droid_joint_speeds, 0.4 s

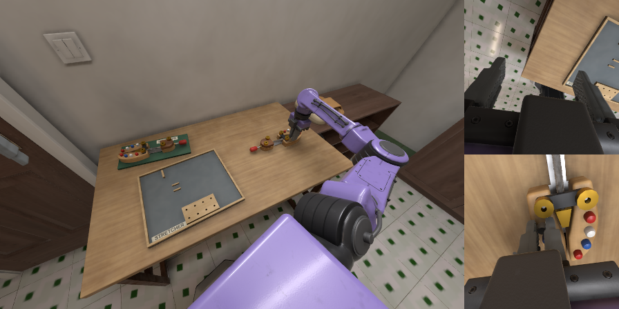R joints 138 99 45 78 -62 -110 -57, 375 -670 53, 0 0 -100, 96 -28 0, 12. L joints 142 9 18 57 16 -107 43, 600 240 317, 0 0 -100, 0 -100 0, 94. Torso joints 640. Base. Head -39 49. Camera 111 -49 594, 51 -41 -75, -63 -78 0

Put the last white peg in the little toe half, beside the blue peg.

[-0.01, -0.01, -0.04, -0.02, -0.01, 0.07, -0.04, 1.00, 0.00, 0.00, 0.00, -0.01, 0.00, 0.00, 0.00, 0.00, 0.000, 0.000, 0.000, 0.000, 0.00, 0.00]
